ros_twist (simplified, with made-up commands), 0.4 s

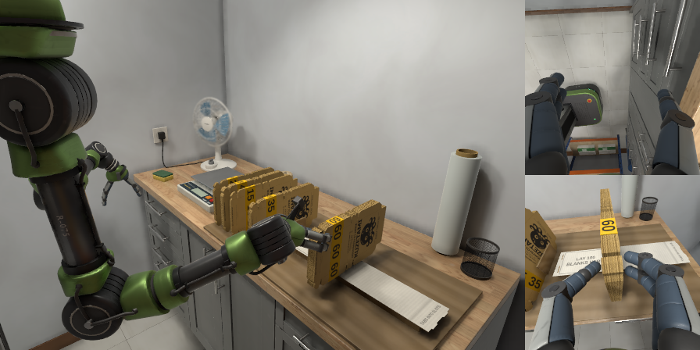R 564 -382 1106, 89 -12 -44, -12 -99 2, 33, tips 0 -26 145, 12 24 147, -12 25 146. L 439 591 927, 3 2 -100, 98 -22 2, 126, tips 0 75 145, 12 -74 147, -12 -74 147. Base. Camera -21 -794 1538, 65 67 -36, 72 -69 0

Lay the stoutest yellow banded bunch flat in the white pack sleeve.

right_twist: {linear: {x: 0.001, y: -0.001, z: 0.000}, angular: {x: 0.00, y: 0.00, z: 0.00}}
right_gripper: {position: 0.023}
right_thumb: {thumb_x: 0.000, thumb_y: 0.011, thumb_z: -0.001}
right_index: {index_x: 0.000, index_y: -0.013, index_z: 0.001}
right_middle: {middle_x: 0.000, middle_y: -0.011, middle_z: 0.001}
left_twist: {linear: {x: 0.000, y: 0.000, z: 0.000}, angular: {x: 0.00, y: 0.00, z: 0.00}}
left_gripper: {position: 0.126}
left_thumb: {thumb_x: 0.000, thumb_y: 0.000, thumb_z: 0.000}
left_index: {index_x: 0.000, index_y: 0.000, index_z: 0.000}
left_middle: {middle_x: 0.000, middle_y: 0.000, middle_z: 0.000}
cmd_vel: {linear: {x: 0.000, y: 0.000}, angular: {z: 0.000}}
